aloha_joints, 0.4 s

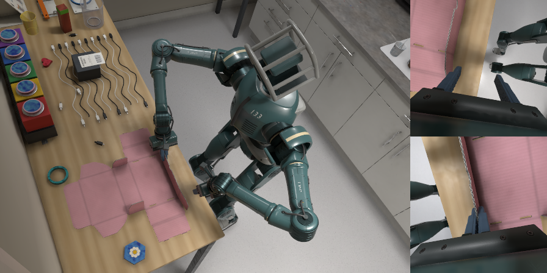R joints 92 34 -108 106 -89 54 -18, 428 -49 45, 3 33 -94, 100 -3 2, 3. L joints 113 62 -123 130 -79 55 -30, 345 169 104, 0 -35 -94, -100 0 -1, 76. Torso joints 415. Base. Camera 801 602 1415, -36 -42 -83, -89 43 17
[1.974, 1.076, -2.145, 2.262, -1.384, 0.968, -0.521, 0.69, 1.599, 0.589, -1.892, 1.854, -1.546, 0.940, -0.315, 0.02, 0.415, 0.000, 0.000, 0.000]

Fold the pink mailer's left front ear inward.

[1.770, 1.001, -2.141, 2.116, -1.493, 0.861, -0.567, 0.69, 1.594, 0.588, -1.894, 1.852, -1.549, 0.937, -0.316, 0.00, 0.417, 0.000, 0.000, 0.000]
